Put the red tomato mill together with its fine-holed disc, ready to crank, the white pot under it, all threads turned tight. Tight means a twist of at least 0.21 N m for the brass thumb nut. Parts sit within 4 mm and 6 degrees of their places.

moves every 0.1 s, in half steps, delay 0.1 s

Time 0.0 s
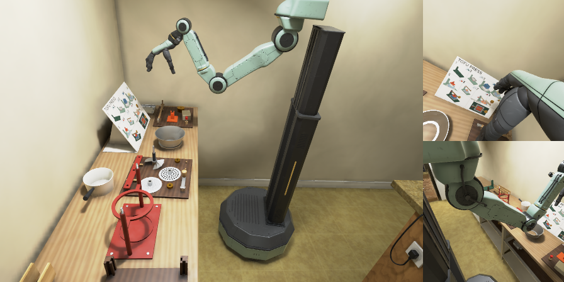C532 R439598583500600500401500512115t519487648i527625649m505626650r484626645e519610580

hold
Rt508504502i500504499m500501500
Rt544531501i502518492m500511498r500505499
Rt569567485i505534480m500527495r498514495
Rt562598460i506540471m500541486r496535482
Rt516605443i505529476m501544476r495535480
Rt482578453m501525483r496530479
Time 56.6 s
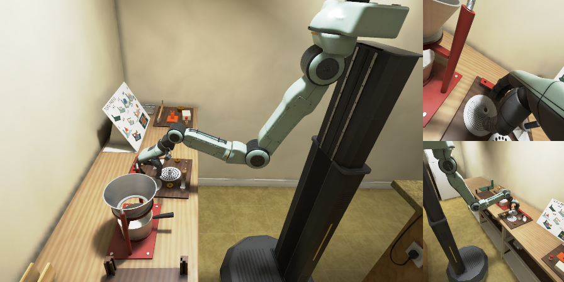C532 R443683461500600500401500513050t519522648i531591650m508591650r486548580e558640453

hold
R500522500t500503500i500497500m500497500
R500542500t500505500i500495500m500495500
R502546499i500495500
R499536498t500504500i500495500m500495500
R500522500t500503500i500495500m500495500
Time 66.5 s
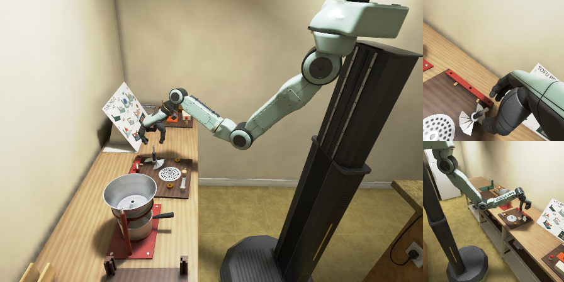C532 R441662501500600499400500496053t520520649i530592650m508592650r487548580e546631472

hold
R500500500
hold
hold
hold
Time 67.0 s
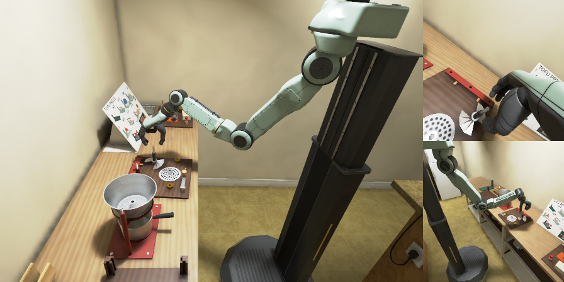C532 R441663500500600500400500496053t520520649i530592650m508592650r487548580e546631472

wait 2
R500520500t500504500i500496500m500497500
R500540500t500505500i500494500m500495500
R500552500t500505500
R500558500500498500500t500504500i500494500m500495500
R500560500t500504500i500494500m500495500
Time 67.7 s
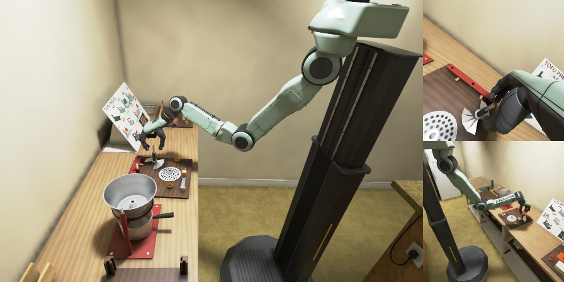C532 R441674500500600500400500495042t520525649i530586650m508587650r487548580e547632471

R500556500t499504500i500494500
R502546499t499504500i500494500m500495500
R502532499t500504500i500494500m500495500
R500516500t500504500i500494500
R500504500t500505500i500494500m500495500
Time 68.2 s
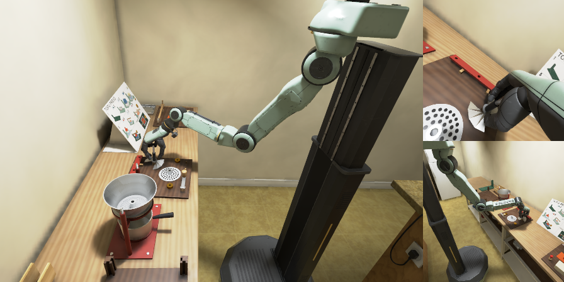C532 R441685500500600500400500495028t520530649i531576650m508579650r487548580e549633471

Rt500505500i500494500m500495500
Rt500505500i500494500m500495500
Rt500505500i500494500m500495500
R500500500t500505500i500498499m500495500
Rt500505500m500495500
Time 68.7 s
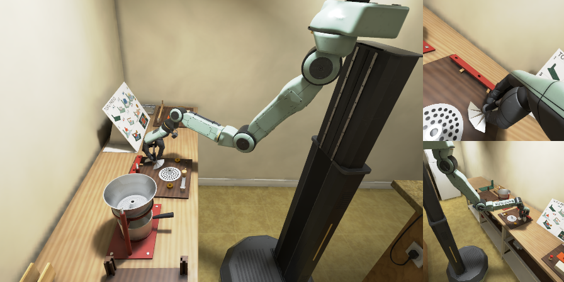C532 R441685500500600500400500495013t520538649i531568650m508572650r487548580e549633470

Rt500505500m500495500
Rt500505500m500495500
Rt499500500m500495500
Rt500505499i499498500m500498499r500500499
Rt501514496i499494498m499495497r500500497
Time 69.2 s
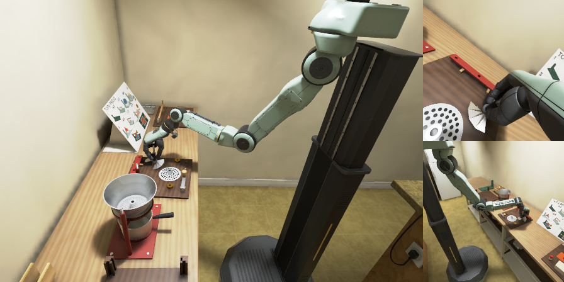C532 R441684500500600500400500495009t520540649i531569650m508567650r487548580e549633470

Rt502518494i499492497m499494496r500500496
hold
Rt501516495i498491497m500493497r500500496
R500496500i498490497
R500478500m500494498r500500497
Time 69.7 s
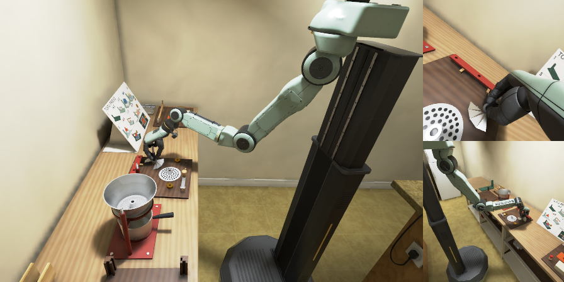C532 R441684500500600500400500495004t520544648i531570650m508565649r487548574e549633471

R502456499i498489497r500501497
R502442493t501516494i497489496m500494497r500501497
R502436483t501518494i497488496m500493497r500501497
R504432463t502520492i497487495m499492496r500501497
R508428444501500502500t502521492
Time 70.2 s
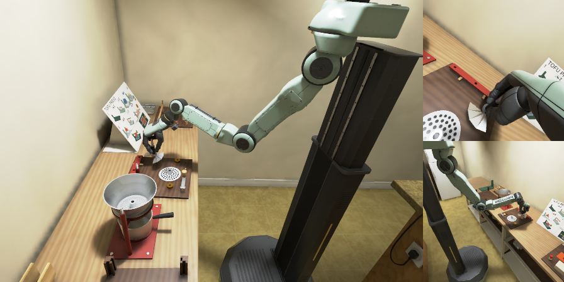C532 R442669496500600500400500495004t520544648i531569650m508565649r486549570e548633469

R511426431r500501498
R511424429500498503500r500502499
R510424430i497486494r500502499
R510426430498498501500
R509424428498498501500
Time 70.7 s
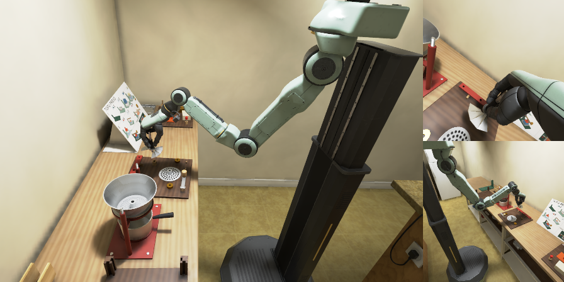C532 R444648477497600501400497494002t520545648i532569650m507563648r486552568e548634462

R510426427498498501500
R509430423500498503500i496485495m501496498
R507436420
R503444412
R499452408500498500500
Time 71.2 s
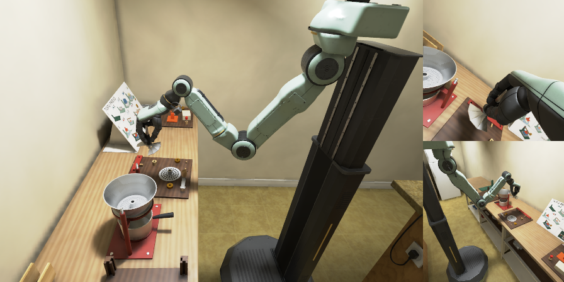C532 R447630455494600501400494493002t520545648i531570651m508563648r486552568e543632455

R497464404
R496474400i496484493
R495484399500498500500
R492492398
R490502400498498501500
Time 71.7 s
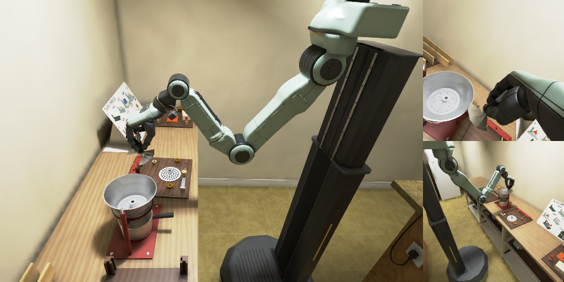C532 R445623427494600501400494492002t520545648i531570650m508563648r486552568e538629441

R491516401
R493540413500498500500
R494564430i497484494m500497499
R495576447499498498500
R497578461
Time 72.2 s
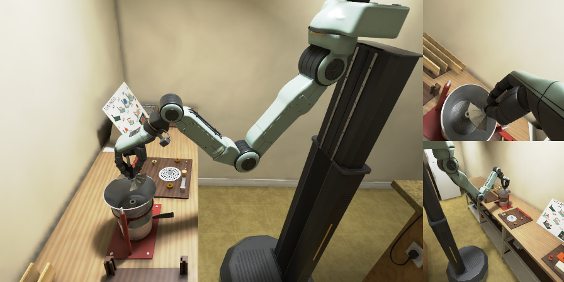C532 R443637405495600501401496490002t520545648i531570650m508563648r486552568e542630432

R499564480t501519493i496483494
R502546493
R502522499
hold
hold
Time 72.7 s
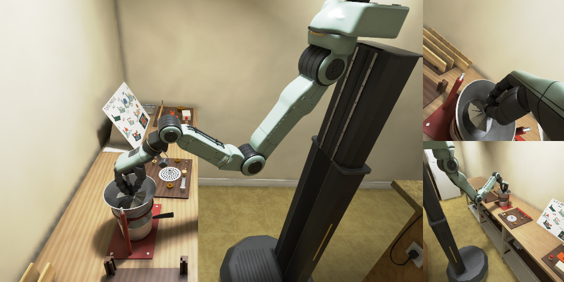C532 R443647402495600501401495490002t520545648i531570651m508563648r486552568e546633433

hold
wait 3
Ri497482493m500498500
hold
hold
R500508500501504504500
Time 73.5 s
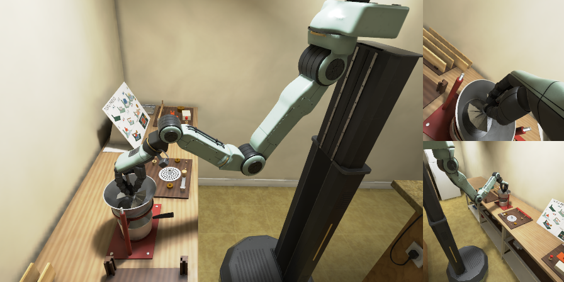C532 R443647402495600501401495490002t520545648i532569650m508563649r486552568e547633433

R503518500499506508500
R504524499
R503526500
R500526500
R500524500
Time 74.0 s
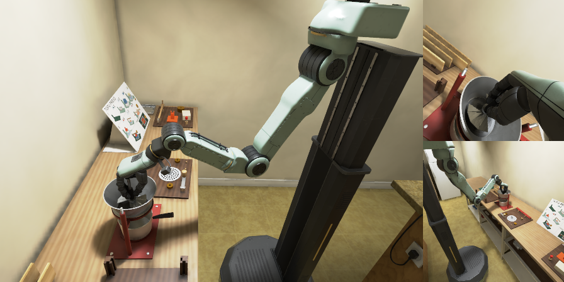C532 R443653402492600501401492493002t520545648i532569650m508563649r486552568e551635434

R500514500i495482492m500497498
hold
hold
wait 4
Rt501510497i497491497m500499500
R500498500t500499500i500499500m500499500
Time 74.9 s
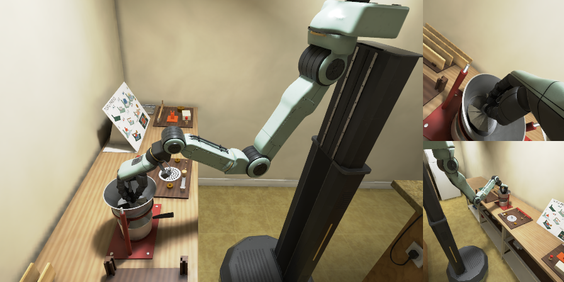C532 R443655402491600500401492493002t519545648i532569650m508563649r486552568e552636434

Ri500501500m500501500
hold
Rt500500499i500500499m500502500
R500496500t500499499i499500499m500503500
R500480500t500495500i499504499m500507500r500500501
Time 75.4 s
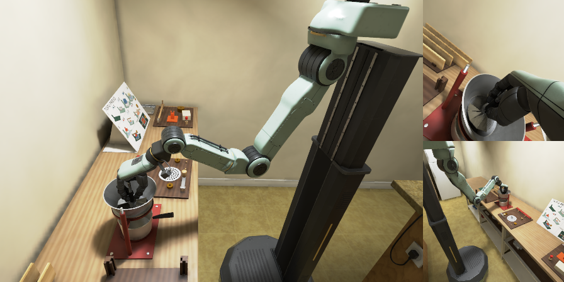C532 R443655402492600501401492493006t519543648i533572650m508564649r486552568e552636434

R500456500t500490501i500508500m500515501r500498505
R500430503t500487501i499511500m500516501r500499506
R498414507t500488501i499510500m500515501r500499506
R491418533t500489500i499510500m501511500r500499506
R484436562500502497500t500489500i499510500m501510500r500498505
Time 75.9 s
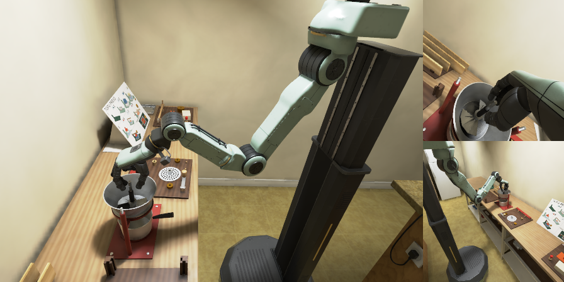C532 R443638403491600500401491493035t519529649i531583650m508583650r486551574e544632433

R477460586499502496500t500489500i500510500m500510500r500498505
R473482597501502494500t500493500i500506500
R472504598501502494500
R474522594499502496500m500501500
R475536590500502497500
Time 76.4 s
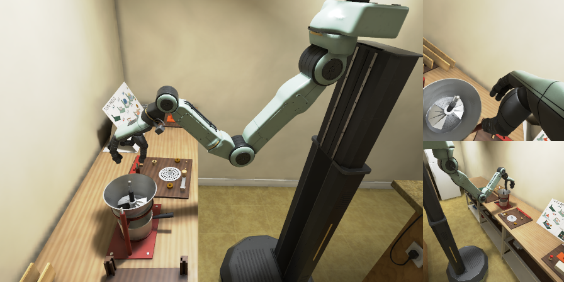C532 R436633428495600500400496495057t519518649i531594650m508595650r487548580e537628443

R474548586502504499500
R475556583502504499500
R475562577
R476568574500502500500
R476572571499502498500
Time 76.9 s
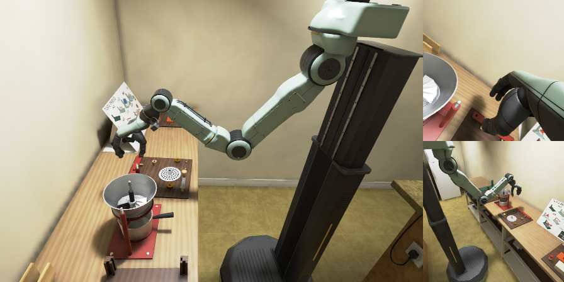C532 R429647451498600500400498497058t519518649i531594650m508595650r487548580e537629453

R476572569500502500500
R478572567500504500500
R478572567
R476572569501502502500
R478570562503502500500
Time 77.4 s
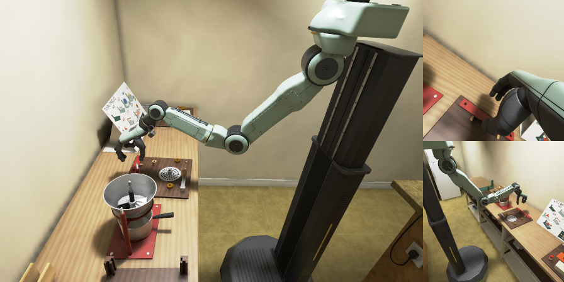C532 R423667471500600499400500499058t519518649i531594650m508595650r487548580e535627461

R482566551
R490556532501502502500
R497542513
R498520501
hold
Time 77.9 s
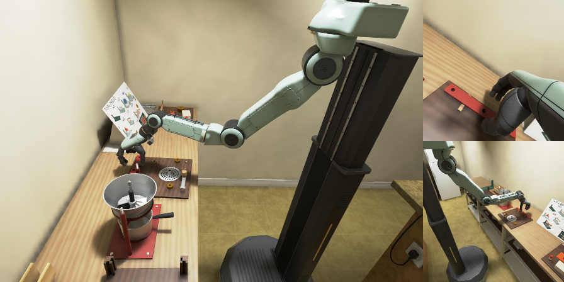C532 R419683481500600500400500500058t519518649i531594650m508595650r487548580e533624464

R499500498
R499500498500500500500
R500500500
hold
hold
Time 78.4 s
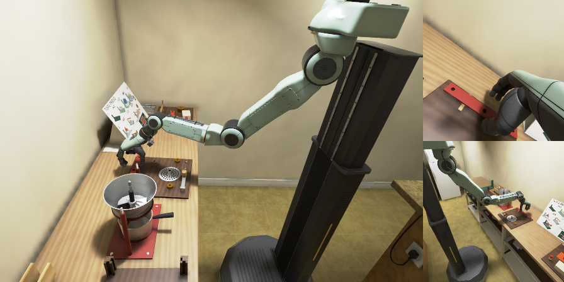C532 R419683481500600500400500500058t519518649i531594650m508595650r487548580e533624464

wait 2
R499522498t500504500i500496500m500497500
R500542497t500505500i500495500m500495500
R500546497t500505500i500495500
R500538500t500504500i500495500m500495500
R500522500t500504500i500495500m500495500
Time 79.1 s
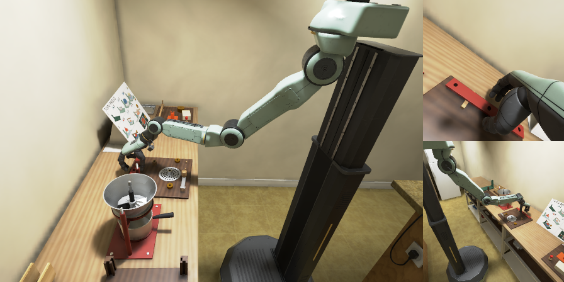C532 R419691480500600500400500500048t519522649i531589650m508590650r487548580e532624464

R501506502500500500500t500504500i500495500m500495500
Rt500504500i500495500m500495500
Rt500504500i500495500m500495500
Rt500504500i500495500m500495500
Rt500505500i500495500m500495500
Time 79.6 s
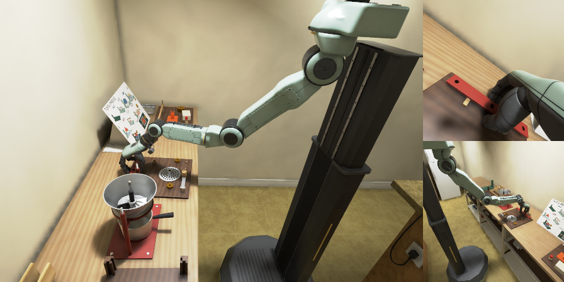C532 R419693480500600500400500500035t520528649i531581650m508582650r487548580e532623464

Rt500505500i500495500m500495500
Rt500505500i500495500m500495500
Rt500505500i500494500m500495500
Rt500501500i500499500m501500500
Rt501512497i499495498m500496498r500500498
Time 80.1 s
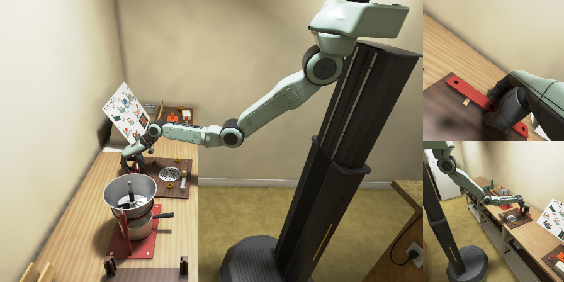C532 R419692480500600500400500500025t520532649i531576651m508576650r487548580e532624464

Rt502524492i498490496m499491495r500500496
Rt503531489i498485495m499486494
R499496498i498485495r500500496
R499478498t503529490i498484495m499486495r500500497
R500454497m499486494r500500497
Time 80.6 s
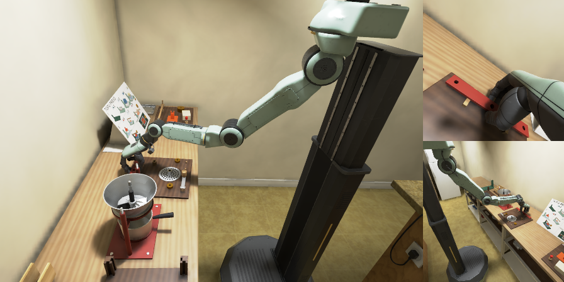C532 R419691480500600500400500500022t520535648i531576650m508576649r487548575e532624464

R504434492r500501497
R505420481
R508414465499498498500r500501497
R509414451
R510416446r500501497
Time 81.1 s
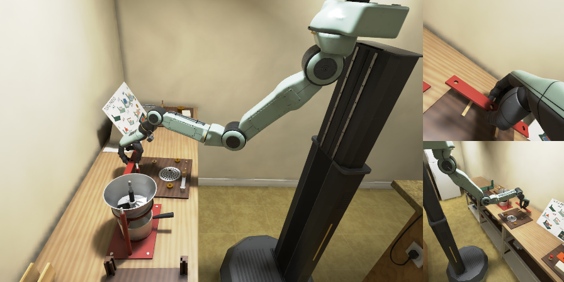C532 R421670473500600500400500500022t520535648i531575650m508576649r487550570e535626461

R511416444
R513414443500498497500
R513416443r500502498
R515422436499498498500
R517428429
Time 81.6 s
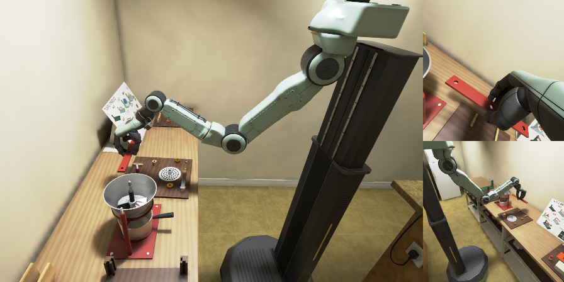C532 R425647457500600500400500498022t520535648i531575650m508576649r486552567e533625455

R520436424
R523442417500498500500
R524452413
R527460410500498500500
R529468409
